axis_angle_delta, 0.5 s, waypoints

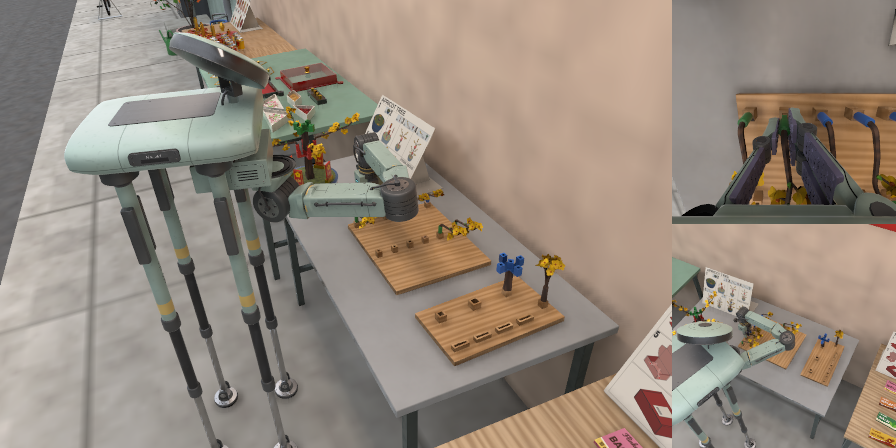R 515 234 85, 0 4 -100, 96 28 1, 11. Base. Camera 372 -1325 1070, 1 83 -56, 99 -7 -8

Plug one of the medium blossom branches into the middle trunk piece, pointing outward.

position: -4.6 6.7 10.7; rotation: -0.06 -0.01 1.00 33.4; gripper: 0.0
base: 0.0 0.0 0.0
